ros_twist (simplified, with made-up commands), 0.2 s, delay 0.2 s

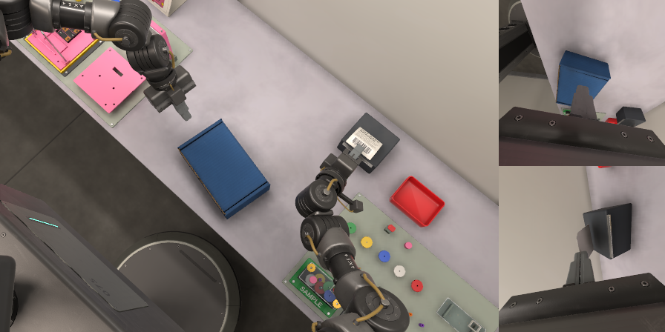R 683 -204 157, 91 -1 -42, -42 0 -91, 0. L 475 190 167, -8 -42 -90, 98 -18 0, 0. Base. Camera 262 -212 1222, 20 17 -97, 64 -77 -1

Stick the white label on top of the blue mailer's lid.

right_twist: {linear: {x: -0.195, y: 0.175, z: -0.004}, angular: {x: -0.02, y: 0.05, z: 1.06}}
right_gripper: {position: 0.000}
left_twist: {linear: {x: 0.000, y: 0.000, z: 0.000}, angular: {x: 0.00, y: 0.00, z: 0.00}}
left_gripper: {position: 0.000}
cmd_vel: {linear: {x: 0.000, y: 0.000}, angular: {z: 0.00}}
